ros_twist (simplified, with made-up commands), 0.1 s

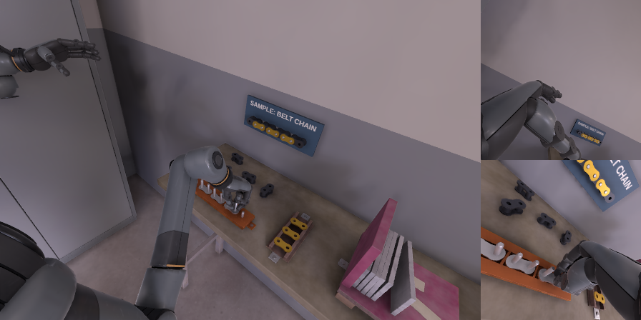R 499 -404 41, -13 -8 -99, 73 -68 -4, 0, tips 17 40 123, 24 55 125, 6 56 124, -14 42 56. L 627 125 365, -3 -98 -19, -91 10 -39, 96, tips 17 13 122, 29 -106 123, 6 -107 125, -18 -107 121. Base. Camera 33 -461 568, 80 10 -60, 20 -97 10

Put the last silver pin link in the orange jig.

right_twist: {linear: {x: 0.006, y: -0.002, z: -0.017}, angular: {x: 0.00, y: 0.00, z: 0.00}}
right_gripper: {position: 0.000}
right_thumb: {thumb_x: 0.000, thumb_y: 0.000, thumb_z: 0.000}
right_index: {index_x: 0.000, index_y: 0.000, index_z: 0.000}
right_middle: {middle_x: 0.000, middle_y: 0.000, middle_z: 0.000}
right_ring: {ring_x: 0.000, ring_y: 0.000, ring_z: 0.000}
left_twist: {linear: {x: 0.000, y: 0.000, z: 0.000}, angular: {x: 0.00, y: 0.00, z: 0.00}}
left_gripper: {position: 0.096}
left_thumb: {thumb_x: 0.000, thumb_y: 0.000, thumb_z: 0.000}
left_index: {index_x: 0.000, index_y: 0.000, index_z: 0.000}
left_middle: {middle_x: 0.000, middle_y: 0.000, middle_z: 0.000}
left_ring: {ring_x: 0.000, ring_y: 0.000, ring_z: 0.000}
cmd_vel: {linear: {x: 0.000, y: 0.000}, angular: {z: 0.00}}
